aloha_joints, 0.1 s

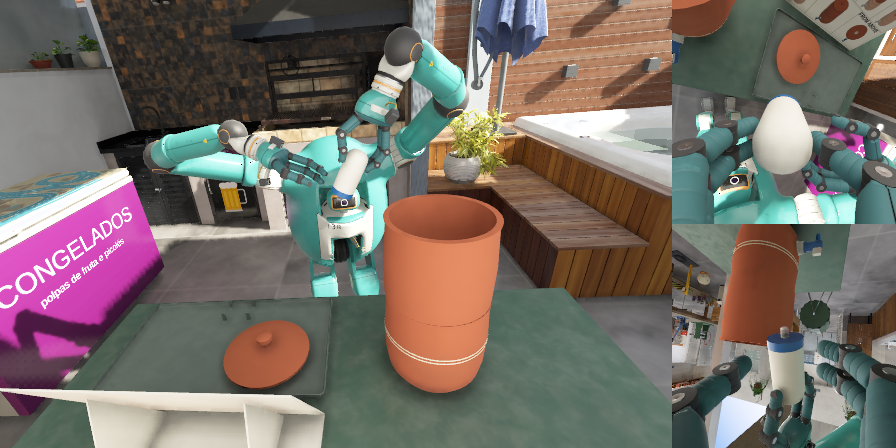R joints 107 102 -61 131 117 -35 -94, 417 -124 399, 53 74 -42, -84 51 -16, 59, tips 0 -39 145, 12 38 147, -12 38 147. L joints 136 43 -79 62 138 -92 152, 461 -31 441, -6 -44 -90, 7 -90 44, 42, tips 0 30 145, 12 -30 146, -12 -29 146. Torso joints 466. Base. Camera 1155 -195 639, -89 14 -44, 19 98 -8
[2.370, 0.751, -1.385, 1.078, 2.410, -1.614, 2.644, 0.34, 0.000, 0.030, 0.145, 0.012, -0.030, 0.146, -0.012, -0.029, 0.146, 1.865, 1.776, -1.072, 2.289, 2.044, -0.613, -1.635, 0.47, 0.000, -0.039, 0.145, 0.012, 0.038, 0.147, -0.012, 0.038, 0.147, 0.466, 0.000, 0.000, 0.000]

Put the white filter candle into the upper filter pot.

[2.435, 0.809, -1.447, 1.068, 2.349, -1.656, 2.664, 0.22, 0.000, 0.006, 0.136, 0.012, -0.011, 0.141, -0.012, -0.010, 0.141, 1.845, 1.808, -1.071, 2.297, 2.092, -0.607, -1.690, 0.43, 0.000, -0.035, 0.145, 0.012, 0.034, 0.147, -0.012, 0.034, 0.147, 0.466, 0.000, 0.000, 0.000]
